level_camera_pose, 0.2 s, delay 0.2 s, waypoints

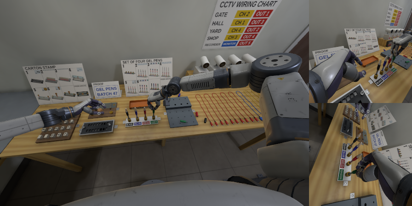R -4 519 415, 0 100 0, -96 0 29, 3, tips 15 38 124, 24 55 125, 6 56 125, -10 43 56, -22 42 51. L -305 482 372, 72 68 12, -13 30 -94, 10, tips 15 -29 124, 15 -64 125, 7 -44 74, -10 -40 66, -21 -39 60. Base. Head -7 49. Camera 656, 0 75 66, 100 0 0
R499630354500600500404500529003t500500500i500500500m500500500r500500500l500500500 L424620343572568512487530406010t500500500i500500500m500500500r500500500l500500500 B500500500 E500500

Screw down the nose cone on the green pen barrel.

R499630354500600500420500560000t501507498i499496499m500497499 Lm500500499
